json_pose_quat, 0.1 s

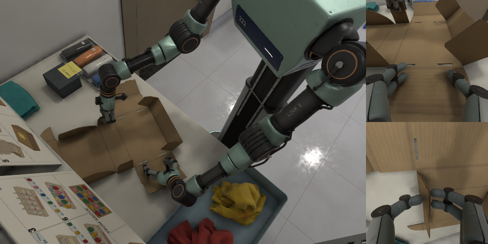R 566 -211 56, 23 13 -96, -4 99 12, 13, tips 0 -16 129, 12 14 130, -12 14 130. L 439 52 21, 5 -82 -57, -100 0 -9, 81, tips 0 49 145, 12 -48 146, -12 -48 146. Base. Camera 651 416 1080, -33 -40 -86, -88 45 12
{"right": {"position": [0.566, -0.211, 0.056], "rotation": [0.117, -0.012, 0.991, 0.063], "gripper": 0.013, "thumb": [0.000, -0.016, 0.129], "index": [0.012, 0.014, 0.130], "middle": [-0.012, 0.014, 0.130]}, "left": {"position": [0.439, 0.052, 0.021], "rotation": [0.297, 0.612, -0.642, 0.353], "gripper": 0.081, "thumb": [0.000, 0.049, 0.145], "index": [0.012, -0.048, 0.146], "middle": [-0.012, -0.048, 0.146]}, "base": [0.000, 0.000, 0.000]}

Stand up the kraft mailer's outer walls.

{"right": {"position": [0.568, -0.211, 0.055], "rotation": [0.116, -0.012, 0.991, 0.063], "gripper": 0.006, "thumb": [0.000, -0.014, 0.129], "index": [0.012, 0.009, 0.130], "middle": [-0.012, 0.009, 0.130]}, "left": {"position": [0.435, 0.053, 0.008], "rotation": [0.287, 0.612, -0.648, 0.350], "gripper": 0.065, "thumb": [0.000, 0.040, 0.146], "index": [0.012, -0.048, 0.147], "middle": [-0.012, -0.040, 0.147]}}
